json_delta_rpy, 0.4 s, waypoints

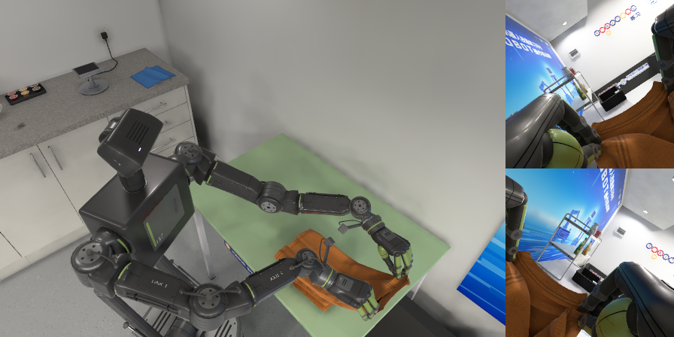R 727 51 1020, 60 -1 -80, 79 -15 60, 0, tips 16 38 124, 21 50 126, 4 48 124, -13 47 122, -27 49 109. L 778 187 1019, 47 -39 -80, -69 40 -60, 0, tips 16 -41 124, 21 -52 126, 3 -51 124, -13 -47 122, -28 -49 109. Base. Camera 658 -483 1986, -34 65 -68, 91 42 -4

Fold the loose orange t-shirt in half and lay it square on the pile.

{"right": {"position": {"x": 6.8, "y": -2.5, "z": -1.8}, "rotation": {"roll": -0.1, "pitch": -0.6, "yaw": 0.0}, "thumb": {"thumb_x": 5.3, "thumb_y": 41.2, "thumb_z": -23.5}, "index": {"index_x": -3.3, "index_y": -25.8, "index_z": -14.0}, "middle": {"middle_x": 0.7, "middle_y": -9.6, "middle_z": -5.5}, "ring": {"ring_x": 0.0, "ring_y": 0.9, "ring_z": 0.0}, "little": {"little_x": 0.1, "little_y": 0.0, "little_z": 0.0}}, "left": {"position": {"x": 7.9, "y": -4.1, "z": -1.4}, "rotation": {"roll": -0.1, "pitch": -0.3, "yaw": 0.0}, "thumb": {"thumb_x": 5.2, "thumb_y": -39.1, "thumb_z": -23.8}, "index": {"index_x": -2.1, "index_y": 25.8, "index_z": -12.8}, "middle": {"middle_x": 1.3, "middle_y": 9.5, "middle_z": -5.3}, "ring": {"ring_x": 0.0, "ring_y": 0.1, "ring_z": 0.0}, "little": {"little_x": 0.1, "little_y": 0.0, "little_z": 0.0}}, "base": {"forward": 0.2, "left": -0.1, "turn_left": 0.0}}
